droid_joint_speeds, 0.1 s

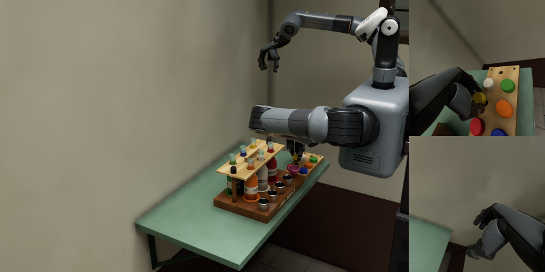R joints 110 88 -99 84 -86 64 -148, 629 -345 404, 0 0 -100, 97 -23 0, 50, tips 16 13 124, 27 80 125, 6 80 124, -13 40 66. L joints 84 9 -103 92 36 -49 85, 436 -248 65, 0 0 -100, -73 69 0, 26, tips 17 -26 123, 25 -68 124, 6 -69 124, -13 -42 57. Torso joints 707. Base. Camera -300 1356 960, 56 -72 -41, -81 -59 -5

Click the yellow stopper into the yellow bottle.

[0.00, 0.00, 0.00, 0.00, 0.00, 0.00, 0.00, 0.48, 0.000, 0.000, 0.000, 0.000, 0.000, 0.000, 0.000, 0.000, 0.000, 0.000, 0.000, 0.000, 0.04, 0.06, 0.03, 0.08, 0.04, -0.02, -0.02, 0.89, 0.000, 0.000, 0.000, 0.000, 0.000, 0.000, 0.000, 0.000, 0.000, 0.000, 0.000, 0.000, 0.001, 0.000, 0.000, 0.00]
